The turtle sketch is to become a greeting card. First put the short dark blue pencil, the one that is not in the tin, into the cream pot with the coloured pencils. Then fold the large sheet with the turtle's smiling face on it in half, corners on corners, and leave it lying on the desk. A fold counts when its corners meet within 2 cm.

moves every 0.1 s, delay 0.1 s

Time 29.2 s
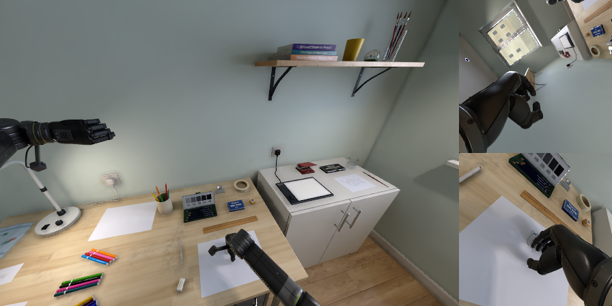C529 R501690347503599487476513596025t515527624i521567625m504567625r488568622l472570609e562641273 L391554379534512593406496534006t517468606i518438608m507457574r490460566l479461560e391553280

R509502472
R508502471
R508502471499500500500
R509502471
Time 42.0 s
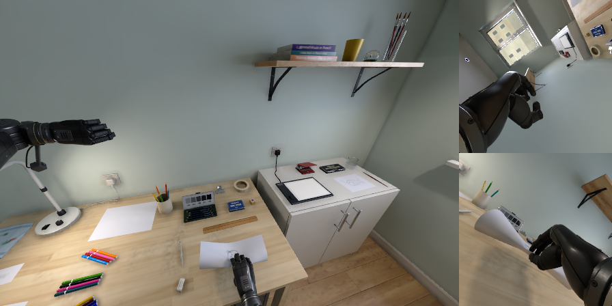C529 R503685337480565573484424563001t515539624i521555626m504554625r487550621l472552609e575642242 L391554380534512593406496534006t517468606i518438608m507457574r490460566l479461560e391553280

R502510496497500499500
R501505498494500498500i500500499
R501502499488501497500t500499500i500501499m500501500r500502500l500502500
R501500499484501496500t500497501i500502500m500503501r500506500l499506500
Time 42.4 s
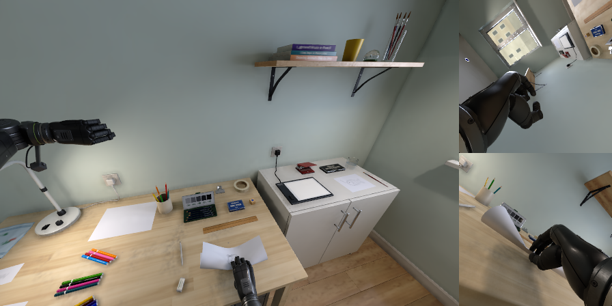C529 R504688336481567572483426565001t515539624i521555626m504554625r487550621l472552609e575642242 L391554380534512593406496534006t517468606i518438608m507457574r490460566l479461560e391553280

R501497499482500496500t500494500i500505500m500506500r500508500l500508500
R501497499482500496500t500495500r500509500l500507500
R501498500481500495500t500494500i500505500m500505500r500507500l500508500
R500499500480499494500t500496500i500504500m500504500r500506500l500507500
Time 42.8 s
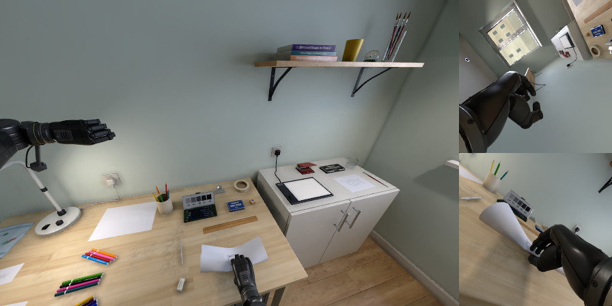C529 R504689335486582555480443580008t515536624i521558625m504558625r487557621l472558609e571643236 L391554380534512593406496534006t517468606i518438608m507457574r490460566l479461560e391553280

R500500500479499494500t500494500i500505500m500505500r500505500l500507500
R500500499478500495500t500495501
R501500499479500495500t500494501i500504500m500504500r500504500l500503500
R500500499480499495500t500494501e500498532
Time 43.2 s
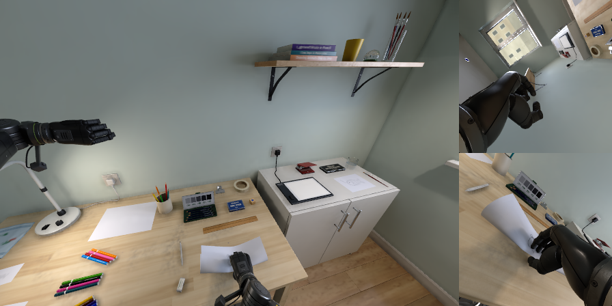C529 R504689334493595530476469592018t515531623i521564625m504564625r487565621l472567609e574642248 L391554380534512593406495534006t517468606i518438608m507457574r490460566l479461560e391553280

R500500501481500496500
R500500502482500496500
R500500502485500496500t500501500
R500501502488500497500
